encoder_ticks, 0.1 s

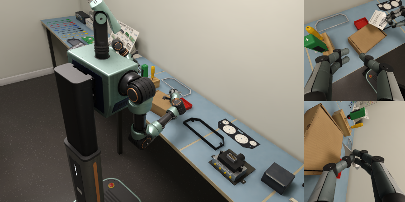R joints 0 -4 103 60 -56 -54, 567 -40 1012, 64 74 -23, 29 5 96, 0, tips 0 -5 144, 12 4 146, -12 5 146. L joints 15 29 125 51 -97 78, 516 229 1098, 47 -40 -79, -64 -77 1, 24, tips 0 21 146, 12 -20 146, -12 -19 146. Torso joints 795. Base. Camera -565 -850 1924, 62 53 -58, 69 -73 6
2052,2000,3216,2728,1409,1437,0,0,-5,144,12,4,146,-12,5,146,2222,2377,3467,2632,940,2931,24,0,21,146,12,-20,146,-12,-19,146,795,0,0,2048

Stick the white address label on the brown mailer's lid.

2053,2005,3215,2734,1410,1437,0,0,11,135,12,-11,138,-12,-10,138,2225,2366,3468,2622,931,2928,24,0,21,146,12,-20,146,-12,-20,146,795,-2,30,2056
